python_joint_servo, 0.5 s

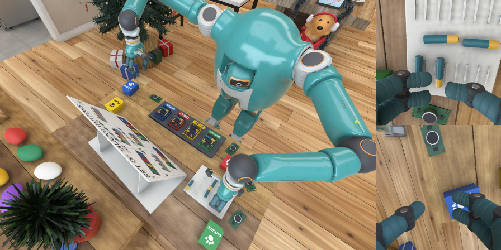R joints 76 104 -56 120 103 -83 39, 390 -381 132, 0 1 -100, 100 -1 0, 32, tips 0 -25 145, 12 24 147, -12 25 147. L joints 85 69 -66 95 -97 82 -126, 547 278 44, 10 1 -100, -98 -14 -10, 13, tips 0 16 129, 12 -15 131, -12 -15 131. Torso joints 436. Base. Camera 757 289 711, -43 -39 -82, -70 71 4
right.servo_j([1.332, 1.811, -0.971, 2.098, 1.794, -1.445, 0.672])
right.gripper.move(0.032)
right.move_thumb(0.000, -0.025, 0.145)
right.move_index(0.012, 0.024, 0.147)
right.move_middle(-0.012, 0.025, 0.147)
left.servo_j([1.477, 1.197, -1.147, 1.657, -1.696, 1.424, -2.198])
left.gripper.move(0.013)
left.move_thumb(0.000, 0.016, 0.129)
left.move_index(0.012, -0.015, 0.131)
left.move_middle(-0.012, -0.015, 0.131)
torso.move(0.436)
base.move(0.000, 0.000, 0.000)

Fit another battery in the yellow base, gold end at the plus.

right.servo_j([1.332, 1.810, -0.971, 2.097, 1.794, -1.446, 0.672])
right.move_middle(-0.012, 0.024, 0.147)
left.servo_j([1.460, 1.190, -1.153, 1.650, -1.712, 1.403, -2.208])
left.move_thumb(0.000, 0.016, 0.130)
